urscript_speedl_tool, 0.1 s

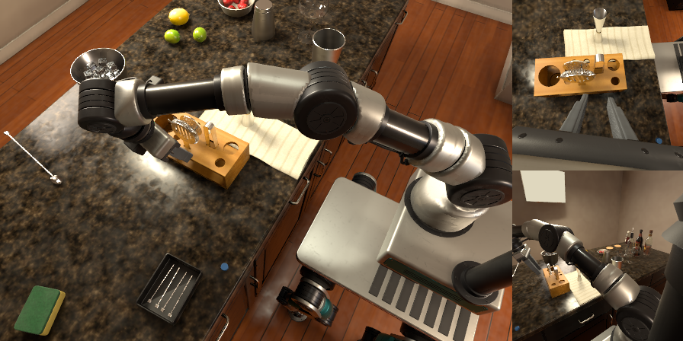R -183 673 448, 24 92 31, 73 4 -68, 42. Camera 1782, 0 86 50, 100 0 0

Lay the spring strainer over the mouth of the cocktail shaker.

speedl(in_tool([-0.009, -0.067, 0.084, 0.10, 0.10, -0.39]), a=5)
rq_move(172)
